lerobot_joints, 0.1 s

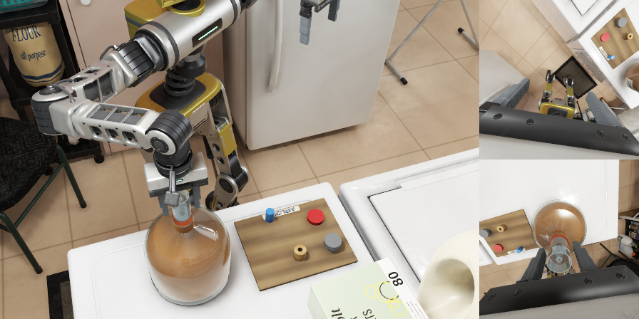R joints 139 65 -124 83 -73 104 -131, 424 -440 264, -1 0 -100, -57 -82 0, 52. L joints 150 17 -119 79 -35 98 -130, 396 82 392, 0 0 -100, 0 -100 0, 110. Torso joints 463. Camera 903 -835 1085, -42 51 -75, 78 63 -1
{"right_j1.pos": 139.2, "right_j2.pos": 65.5, "right_j3.pos": -124.3, "right_j4.pos": 82.8, "right_j5.pos": -72.6, "right_j6.pos": 104.2, "right_j7.pos": -131.5, "right_grip.pos": 47, "left_j1.pos": 149.7, "left_j2.pos": 17.1, "left_j3.pos": -119.4, "left_j4.pos": 78.8, "left_j5.pos": -34.7, "left_j6.pos": 97.7, "left_j7.pos": -129.9, "left_grip.pos": 100, "t1.pos": 462.5}

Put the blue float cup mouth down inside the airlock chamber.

{"right_j1.pos": 139.3, "right_j2.pos": 65.1, "right_j3.pos": -124.0, "right_j4.pos": 82.2, "right_j5.pos": -72.5, "right_j6.pos": 104.5, "right_j7.pos": -131.7, "right_grip.pos": 47, "left_j1.pos": 149.6, "left_j2.pos": 17.0, "left_j3.pos": -119.4, "left_j4.pos": 78.7, "left_j5.pos": -34.7, "left_j6.pos": 97.7, "left_j7.pos": -130.0, "left_grip.pos": 100, "t1.pos": 462.9}
